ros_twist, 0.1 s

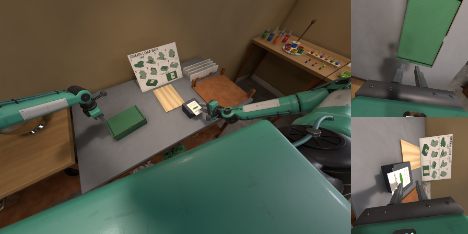R 497 -369 142, 83 25 -50, 49 13 86, 34. L 636 240 152, -1 0 -100, -94 -35 1, 28. Base. Head -22 57. Camera 118 -26 758, 50 -21 -84, -38 -93 0

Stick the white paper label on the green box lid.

right_twist: {linear: {x: -0.001, y: 0.004, z: 0.002}, angular: {x: 0.00, y: 0.00, z: 0.00}}
right_gripper: {position: 0.034}
left_twist: {linear: {x: -0.001, y: 0.004, z: -0.001}, angular: {x: 0.00, y: 0.00, z: 0.00}}
left_gripper: {position: 0.028}
cmd_vel: {linear: {x: -0.060, y: 0.119}, angular: {z: -0.31}}
head: {pan: 0.00, tilt: 0.00}
